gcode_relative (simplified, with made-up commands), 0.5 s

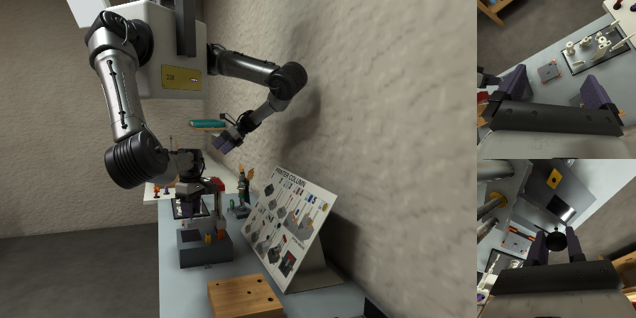R 144 -55 158, 0 0 -100, 2 -100 0, 32. L 57 278 322, -65 -40 -64, -20 91 -37, 94. Camera 725 -807 505, -46 87 -18, 88 47 0

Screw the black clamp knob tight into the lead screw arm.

T1 G91 G1 X0.0 Y0.2 Z-4.7 A0.0 B0.0 C0.0 S0.5
